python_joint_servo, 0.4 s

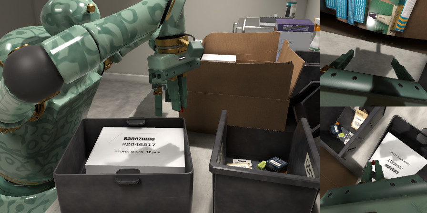R joints 152 36 -95 93 156 -125 133, 598 -181 188, 13 -1 -99, -52 -85 -6, 10. L joints 148 32 -103 120 145 -97 113, 486 100 57, 0 0 -100, 0 -100 0, 110. Torso joints 47. Camera 730 -808 458, -25 88 -40, 96 27 -1
right.servo_j([2.655, 0.631, -1.656, 1.617, 2.728, -2.184, 2.324])
right.gripper.move(0.010)
left.servo_j([2.586, 0.556, -1.792, 2.098, 2.522, -1.699, 1.975])
left.gripper.move(0.110)
torso.move(0.047)

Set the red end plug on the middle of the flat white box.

right.servo_j([2.725, 0.874, -1.688, 2.016, 2.756, -2.119, 2.431])
right.gripper.move(0.008)
left.servo_j([2.586, 0.555, -1.792, 2.098, 2.522, -1.700, 1.975])
